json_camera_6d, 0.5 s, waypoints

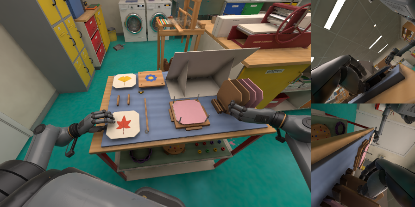R 381 19 564, -12 -46 88, -99 9 -8, 16, tips 17 31 123, 25 63 125, 6 63 125, -14 63 121. L -211 93 557, 84 4 55, -40 72 56, 21, tips 17 -28 124, 25 -65 124, 6 -65 125, -14 -66 121. Base. Head 17 48. Camera 519, 0 -67 -74
{"right": {"position": [0.381, 0.019, 0.564], "rotation": [0.039, 0.881, 0.471, -0.992, 0.089, -0.084], "gripper": 0.016, "thumb": [0.017, 0.031, 0.123], "index": [0.025, 0.063, 0.125], "middle": [0.006, 0.063, 0.125], "ring": [-0.014, 0.063, 0.121]}, "left": {"position": [-0.211, 0.093, 0.557], "rotation": [0.373, 0.692, -0.618, -0.403, 0.721, 0.564], "gripper": 0.021, "thumb": [0.017, -0.028, 0.124], "index": [0.025, -0.065, 0.124], "middle": [0.006, -0.065, 0.125], "ring": [-0.014, -0.066, 0.121]}, "base": [0.000, 0.000, 0.000], "head": [0.304, 0.839]}

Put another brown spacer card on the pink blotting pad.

{"right": {"position": [0.380, 0.018, 0.564], "rotation": [0.046, 0.881, 0.471, -0.993, 0.093, -0.078], "gripper": 0.008, "thumb": [0.017, 0.035, 0.123], "index": [0.024, 0.058, 0.125], "middle": [0.006, 0.058, 0.125], "ring": [-0.014, 0.059, 0.121]}, "left": {"position": [-0.211, 0.093, 0.556], "rotation": [0.373, 0.693, -0.617, -0.403, 0.720, 0.565], "gripper": 0.020, "thumb": [0.017, -0.029, 0.124], "index": [0.025, -0.065, 0.124], "middle": [0.006, -0.065, 0.125], "ring": [-0.014, -0.066, 0.121]}, "base": [0.000, 0.000, 0.000], "head": [0.304, 0.839]}
